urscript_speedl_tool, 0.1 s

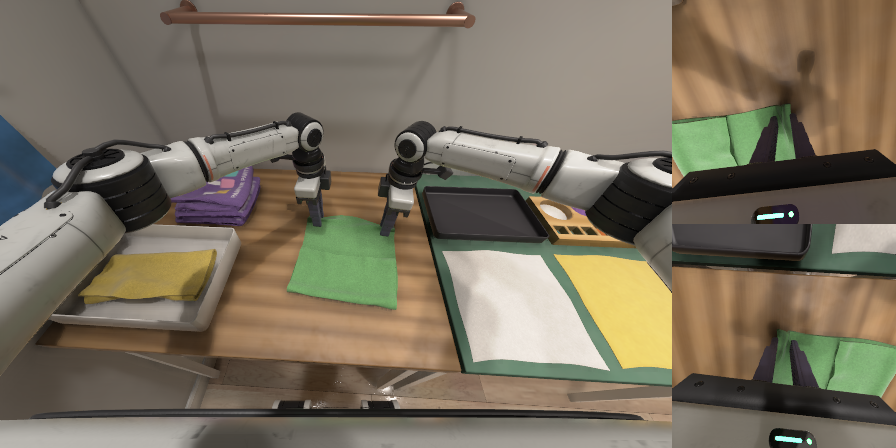R 136 484 396, -5 100 1, -15 0 -99, 23. L -51 484 430, 5 100 0, 14 -1 99, 23. Base. Head 0 50. Camera 1280, 0 76 64, 100 0 0

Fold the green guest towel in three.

speedl(in_tool([0.001, 0.010, 0.003, 0.00, 0.00, 0.00]), a=5) # right
rq_move(216) # right
speedl(in_tool([0.000, 0.000, 0.000, 0.00, 0.00, 0.00]), a=5) # left
rq_move(218) # left
set_base([0.000, 0.000, 0.00])
set_head([0.00, 0.00])
